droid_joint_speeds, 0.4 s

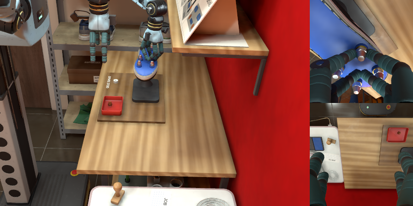R joints -18 137 32 128 -50 68 141, 359 -200 418, 0 0 -100, 0 100 0, 112, tips 19 -66 131, 19 66 131, -19 66 131, -19 -66 131. L joints 87 25 -101 72 -83 77 3, 540 112 235, -7 -7 -99, 73 -68 -1, 12, tips 19 14 131, 19 -14 131, -19 -7 128, -19 5 128. Torso joints 814. Base. Camera 496 -1264 940, 4 82 -57, 100 -2 5

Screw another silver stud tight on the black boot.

[0.00, 0.00, 0.00, 0.00, 0.00, 0.00, 0.00, 0.00, 0.000, 0.000, 0.000, 0.000, 0.000, 0.000, 0.000, 0.000, 0.000, 0.000, 0.000, 0.000, 0.04, -0.03, -0.06, -0.01, -0.06, 0.13, -2.00, 1.00, 0.000, 0.000, 0.000, 0.000, 0.000, 0.000, 0.000, 0.000, 0.000, 0.000, 0.000, 0.000, -0.001, 0.000, 0.000, 0.000]
